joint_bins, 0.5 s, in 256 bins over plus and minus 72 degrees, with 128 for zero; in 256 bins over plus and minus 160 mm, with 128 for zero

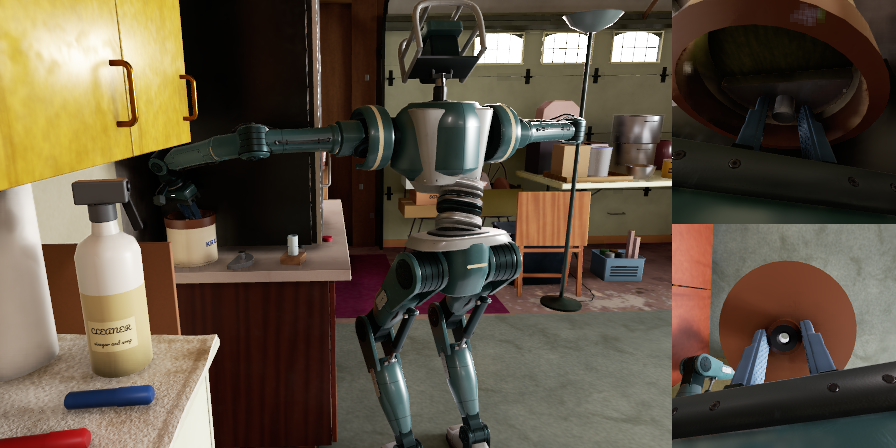R joints 121 91 -118 136 -100 80 43, 353 -338 185, 29 2 -96, 6 -100 0, 35. L joints 48 91 -66 44 -50 84 75, 301 698 129, 27 -36 -89, 79 61 0, 32. Torso joints 308. Base. Camera -1196 754 462, 92 -32 -24, -33 -94 -1

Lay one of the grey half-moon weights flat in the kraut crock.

128 128 128 128 128 128 128 59 130 133 132 134 124 131 133 129 128 128 128 128
